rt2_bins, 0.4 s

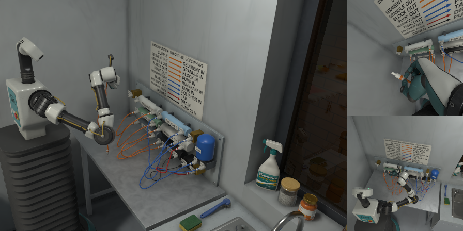R 388 -131 1341, -12 92 -39, 92 -4 -38, 0, tips 17 37 107, 19 53 108, 7 45 62, -11 43 56, -22 42 51. Base. Camera -433 -1691 1970, 59 68 -44, 77 -64 5

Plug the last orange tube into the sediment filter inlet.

0 131 131 171 153 141 110 255 128 128 128 128 128 128 128 128 128 128 128 128 128 128 128 128 128 128
